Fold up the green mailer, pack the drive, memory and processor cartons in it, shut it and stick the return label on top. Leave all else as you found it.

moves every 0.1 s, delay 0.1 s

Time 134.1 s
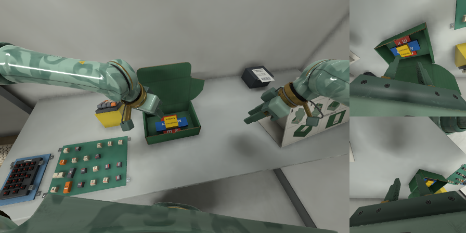C554 R568599321461591514437485423041e631553252 L484601325526593527411513543045e399534306 E506554

B494467562
B494471555
B495478542
B497486526
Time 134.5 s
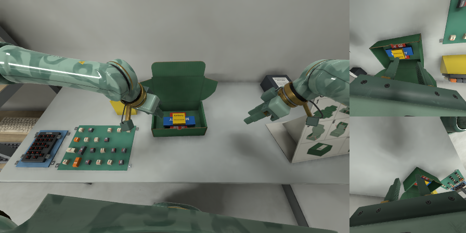C554 R568599321461591514437485423041e631553253 L483601325526593527411513543045e398534305 E506554

hold
hold
hold
hold
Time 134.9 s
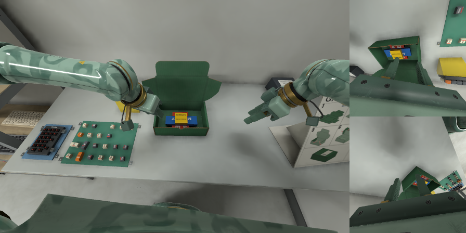C554 R568599321461591514437485423041e632553255 L484601325526593527411513543045e398534303 E506554

R489492514502493502500 L492491513503513498500
R478484529505486505500 L484483527506525495497
R472481535506483505500 L479481532507529494500
R473481535506483505500 L480481531508530494500
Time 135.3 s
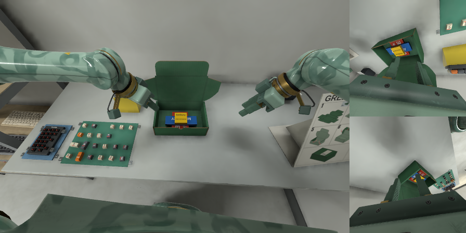C554 R562595329455589512449486415041e628554261 L479596332537590524425514564042e392535298 E506554

R475481534506484506500 L482480531508530494500
R477482534506484506500 L482482531508530495500
R483486536506484505500 L482488533508529495500
R491492537506484505500 L484493535508528495497
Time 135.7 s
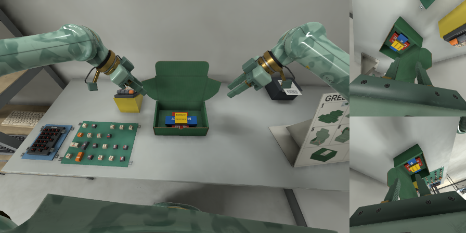C554 R552587345445584506474490404041e616555277 L471588346553584512462510592042e386537293 E506554

R502499539506484505500 L487498537507528495497
R509503538506485505500 L490502535506525495500
R507503523504491503500 L494503522504515497500
R503501507
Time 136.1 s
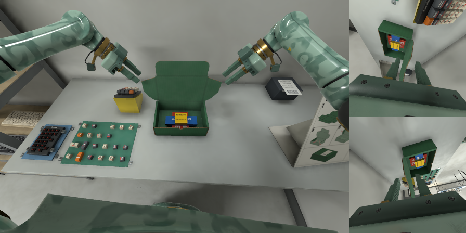C554 R552587360438578499498497400041e601554289 L466588361562579497500504600039e393542299 E506554

hold
hold
L500500500501500500500
hold
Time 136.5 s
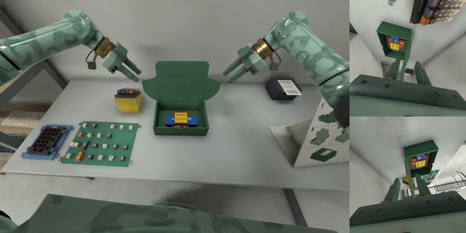C554 R553587361438579499498498400041e599554291 L465588362562579497502502600039e395543301 E506554

R493508499500500500491 L507508499500500500493
R481522499 L519523498
R478526501500500500494 L522527499500500500493
R486518501 L514518500
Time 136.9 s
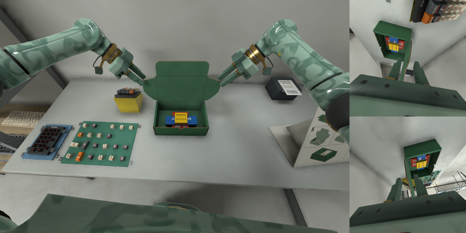C554 R548593361438579499499498400026e597556292 L471595362562579497502502600026e397546302 E506554

R494507499501500500474 L506507499501500500474
L502501498
hold
hold
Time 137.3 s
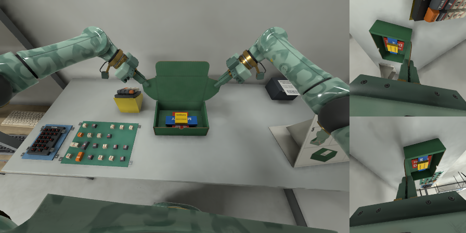C554 R545597362439579500498499400002e595559292 L473598362562579497502502600002e399548303 E506554

R499499498500508500500 L501499497500492500500
R499499494500521500500 L501499493500479501500e480492487
R497500489500530499500 L502499489500470501500e476486484
R495500486500534499500 L504500487500466501500
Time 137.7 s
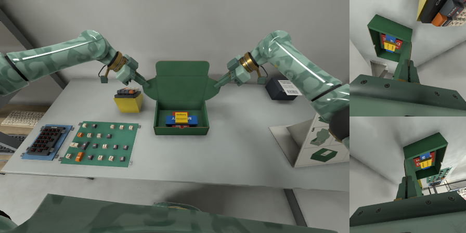C554 R545597360440579513477499403002e601561287 L473598360560579511481501598002e395547300 E506554

R493499487500534500500 L506500487499465500500
R492499489500533500500 L508500488499467500500
R491499491499533500500 L509500490498467500500
R489499492499534500500 L511500491499466500500e515506512
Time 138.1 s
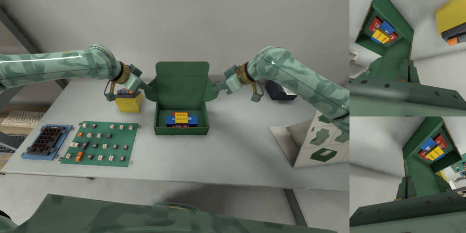C554 R543597355456580542430499428002e612563278 L476598355546580540433501575002e389541296 E506554

R487499493500535499500 L513500493499464500500e523510518
R485498495500536499500 L514500496499464500500
R486498498500531500523 L513500498500469500500
R491498499501516500500 L509500499501483500500
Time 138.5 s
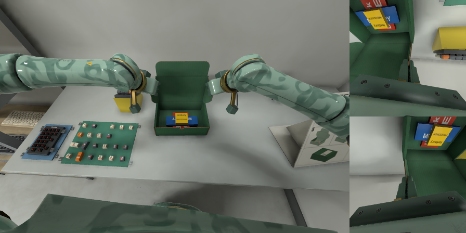C554 R538596352486580558403500476002e608563282 L480598352517580557404501528003e398543303 E506554

R495498499501504500500 L504500500500495500500
R499499500
R501494500499494500504 L500500500500500500500
R508479501499481500500
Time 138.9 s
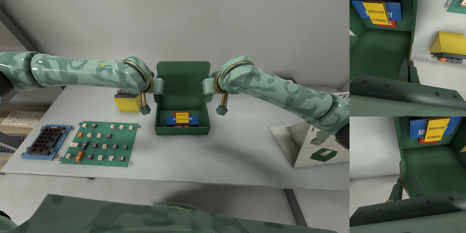C554 R537596352490580560401500484030e604563285 L482598352512580559402500519002e404543306 E506554

R515468503500471501510
R520476506501473502500
R524488508503479502510
R525494509503481502500
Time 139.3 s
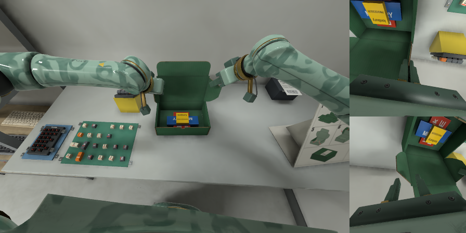C554 R543586354468579553414499450050e613558280 L482598352512580559402500519002e404543306 E506554

R524497513503480503504
R521505523504475505500
R515514529506470508500
R502528522507468511500
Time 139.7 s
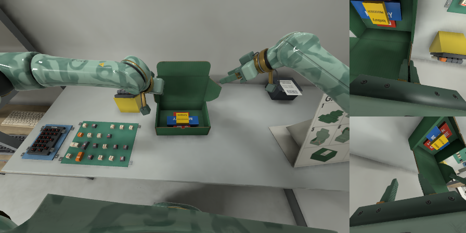C554 R553586362446573542436498423054e616559276 L482598352512580559402500519002e404543306 E506554

R489536507507468513500
R473526490506470514500
R462511481504472512504
R461503481502478507500
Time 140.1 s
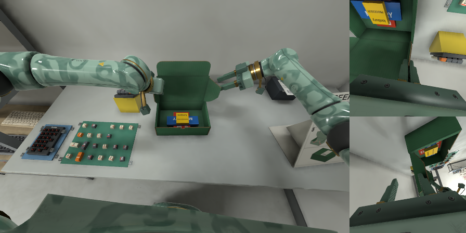C554 R546598363419556516479497402054e603569282 L482598352512580559402500519002e404543306 E506554

R463500486501485502488
R468500494500493500500
R474500502500498500472
R485500507
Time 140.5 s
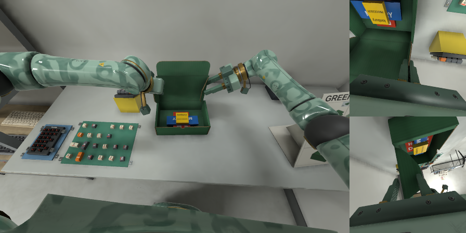C554 R532598359415553501498498400033e593571288 L481598352511580559402500519002e404543306 E506554

R492499507500500500490 L503500498500501499521
R497499504500500499474
R499499501
hold
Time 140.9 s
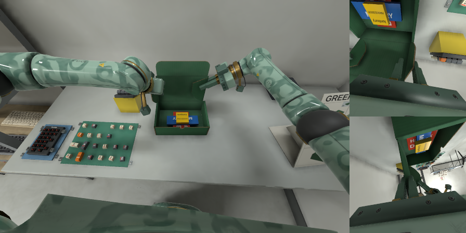C554 R529598361415553500499498400006e589569290 L482598352512580559402500519024e404543306 E506554

L500499500
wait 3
L500499499
hold
R500499501 L500499498
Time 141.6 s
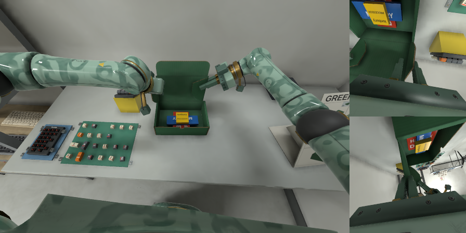C554 R529598362415553500499498400006e588569290 L482598352512580559402501519024e404543306 E506554

hold
L500500498
hold
hold
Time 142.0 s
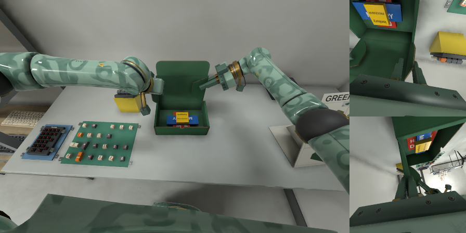C554 R529598362415553500499498400006e588569291 L482598352512580559402501519024e404543306 E506554

R500499499501502500500 L509500496501516500510
R500499498502502500500 L516500493502531500522
R499499498502501500500 L513500491501537500500
R499499497503500500500 L507500489501539500500
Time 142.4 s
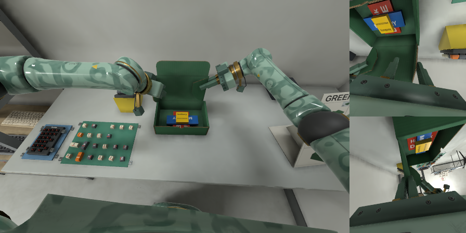C554 R530598361415553502498500400006e590570290 L486598350529579554412500547047e401544304 E506554

R499500495506500500500 L501501488500539500500
R499500491511500500500 L496503487500539500500
R499502486517500501500 L494505484501539499500
R499504482523500501500 L493509480501539499500
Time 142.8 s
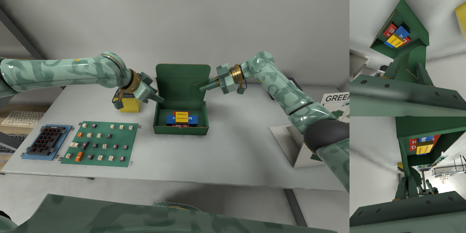C554 R529598359416553509498513401006e594573286 L485599344554579529453500588046e392543298 E506554

R499506478527499500500 L493514479500536500500
R499509477530499500500 L494518478500530500500
R498513477532499500500 L497521479500518500500
R498515478531499500500 L499523481
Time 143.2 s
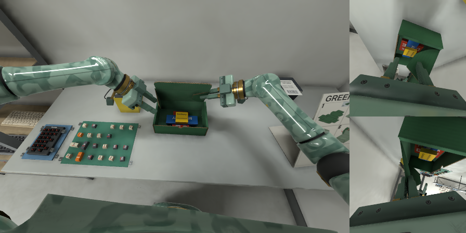C554 R529601350416545530498553415006e603585270 L482606335562578501499500600046e389547295 E506554

R498514482527499500500e499525463 L500522484e499506497
R499513488521500500500 L498515489
R499508494512500500500 L491493495500500502500
L485470499502500504505
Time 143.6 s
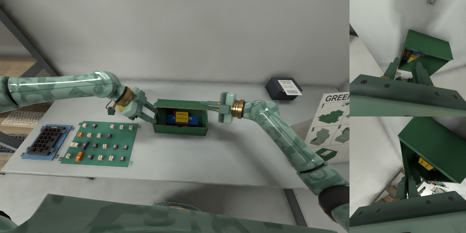C554 R529607343416532545499580440006e603596253 L481613330562579499501500600046e388550293 E506554

L493458502505499508500
L504455503508498512503
L511456504509497514500
L515460504509497515500
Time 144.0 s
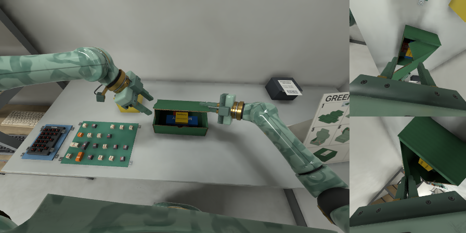C554 R529607343416532544499581441006e603597252 L480595331550586508499491600054e386541293 E506554

L524472503509497514500
R499502499 L534484502509497513504e546470528
L542494502509497513500e558471529
L545501501509497513500
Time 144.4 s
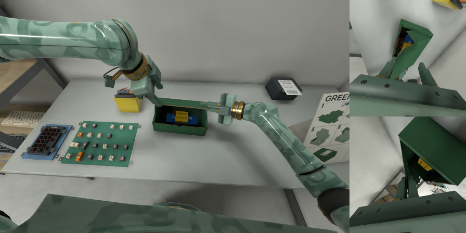C554 R529607343416531545498581441006e603597252 L491585332531593522498477597058e401527304 E506554

L546503499509496513500
L546503499509496513504
L546503499509497513500
L543504498509498512500
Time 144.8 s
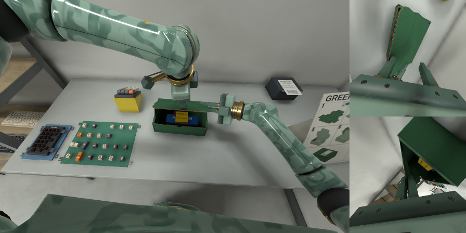C554 R529607343416531545498581441006e603598252 L512586332510593536500464593062e431517312 E506554

L526511492506499508500
L508518487
L500522488503500500500
L499525491505500499500
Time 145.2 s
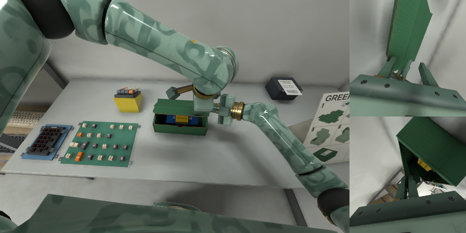C554 R529608343416532544500581441006e603598252 L521592329501590543502457590062e452515312 E506554

L500527495507500499500
L500527500508500500500
L500526506506500500500
L499524511503500500500
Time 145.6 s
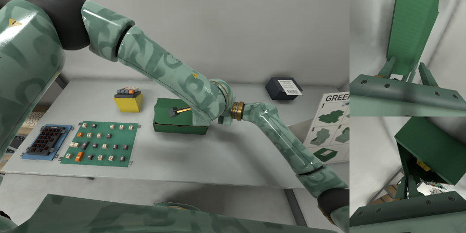C554 R529608343416532544500581442006e603597252 L521602328501585553501447585061e457520312 E506554

L499519517
L499513523
L499505525502500500500
L499499523505500500500
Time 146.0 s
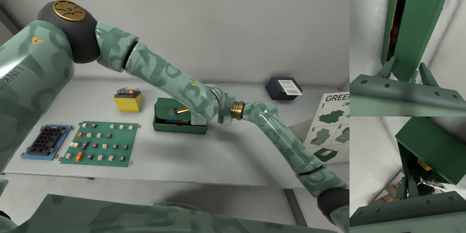C554 R529607343416531545499581441006e603597252 L521609336501584554501446584063e457527313 E506554

L499496517505500500500
L498497510501500501512
L498502502489500501500
L498506495476500500525
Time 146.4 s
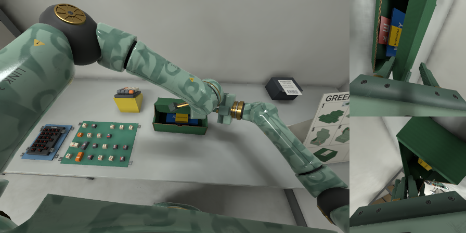C554 R529607343416531545498581441006e603598252 L521609341501584555502445584075e457528313 E506554

L499507494470500500500
L499506496468500500500
L498507498470500500500
L496508499473500500500
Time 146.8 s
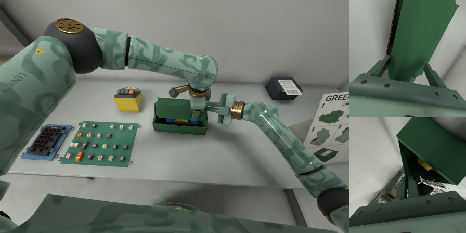C554 R529607343416531545498581441006e603598252 L521612339500599513502487599090e453534314 E506554

L497506499484500500500
L498503499495500499500
hold
L499504499499500500500
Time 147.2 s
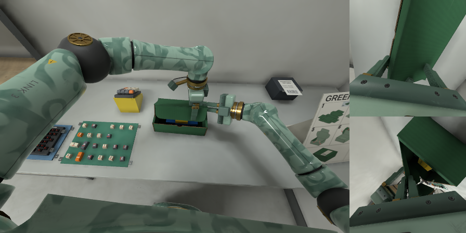C554 R529608343416531545499581441006e603598252 L520613339501600494502506600090e455540314 E506554

hold
hold
R500499499500500500511
hold
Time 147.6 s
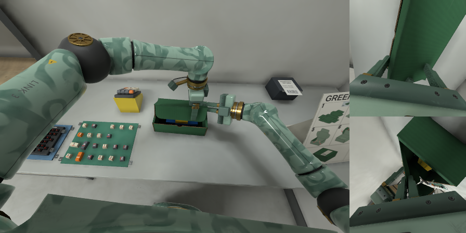C554 R529608343416531545499581441010e603598252 L520613339500600494502506600090e456540314 E506554

R503499498 L499503499499501500500
R518493491500499501500 L498503500499505500500
R534486483 L498504501499508500500
R533482483500500500500 L498507499503506500500
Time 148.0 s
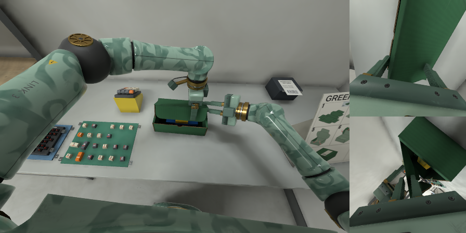C554 R535605340416531544499581441017e606597250 L520613339500600494507506600090e456540314 E506554

R522482488 L499510497507503499500
R510489494 L499511496507501499500
L499511496504500499500
R501500500 L499509497
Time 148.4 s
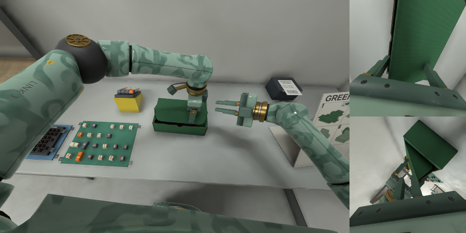C554 R543599336416531545499581441017e614592244 L520616338500600504511496599091e454540315 E506554

L499508497499500500503
L499508496497500500500
L499507496495500500509
L498507494493500501500
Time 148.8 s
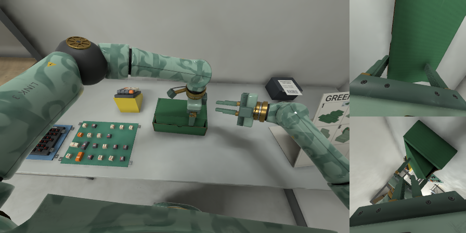C554 R543599336416531544499581441017e614592244 L520619337501600503511497599103e453541315 E506554

L498506494492500501500
L499506495491500501500
L499506497491500501500
L500506498493500500500
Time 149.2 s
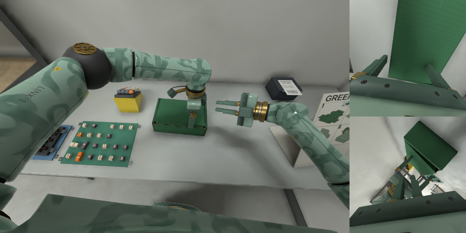C554 R543599336416531544499581441017e614592244 L519620335499600493511507599104e455544314 E506554

L500503498496500500500
L499496498499500500500
L500487499501500500481
L500472503503500500500
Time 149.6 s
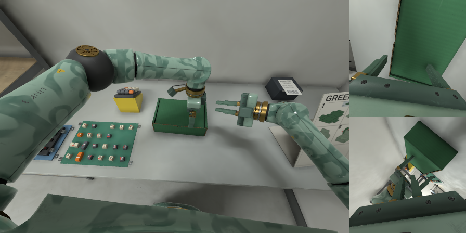C554 R543599336416531544499581441017e614591244 L519620335499599489511511599103e455545314 E506554

L500464505505500500500
L500475504
hold
hold
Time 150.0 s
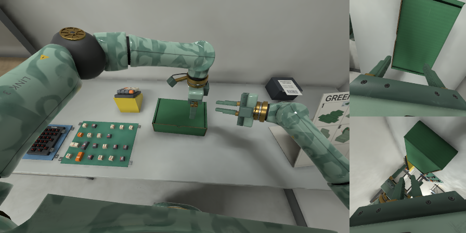C554 R543599336416531544499581441017e614591244 L520609337499600494510506599085e454537315 E506554

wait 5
L500500500
hold
L499500500
hold
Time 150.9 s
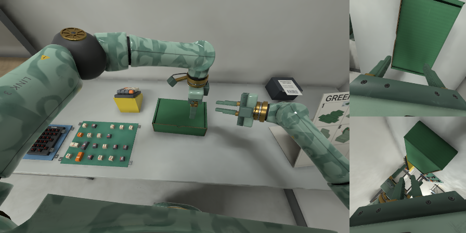C554 R543599336416531544499581441017e614591244 L520609337499600494511506599085e454538314 E506554

hold
R511502489491504495500 L491494511514502495491e478489503
R522505478483507490500 L483487522529505490482e454480503
R525504474480508489500 L479483524533506488500
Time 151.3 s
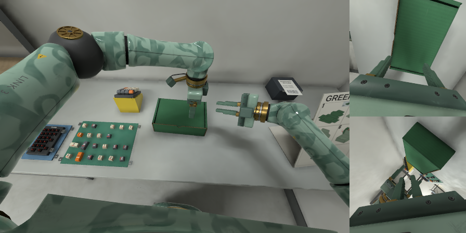C554 R544600334418536544500577437017e617589243 L518608339502600503512497599075e450536315 E506554

R525505474479508489497 L479483524533506489492
R526506474479508488500 L481484526533507489500
R526505474479508488500 L481486526533507489491
R526504473479508488500 L480487526533506488500
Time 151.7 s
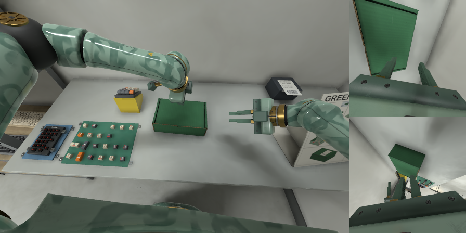C554 R556603323432562539501554416014e629574239 L509602351521585549516447583059e429532314 E506554

R526504472479507488500 L480488526534506488491
R526504472479507489500 L480489526534506489500
R526503472479508489497 L479490526534505489491
R526503471478508488500 L478490525534505489500e475538482
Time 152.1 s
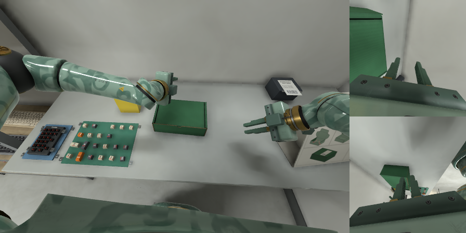C554 R567605311448582524497526403014e635562237 L501596362539546579510412546041e411546309 E506554

R524503473480507489500 L479491521532505489500e483532484
R515501484487504493500 L487496512520504494500e492521490
R506500494 L495499504508502498500
hold
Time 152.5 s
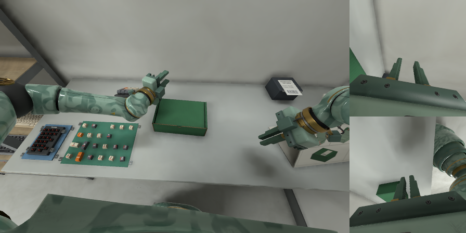C554 R576605300462592505488501401011e636556237 L494593370550505587498400507032e404558303 E506554

hold
hold
hold
B501497498
B504490490
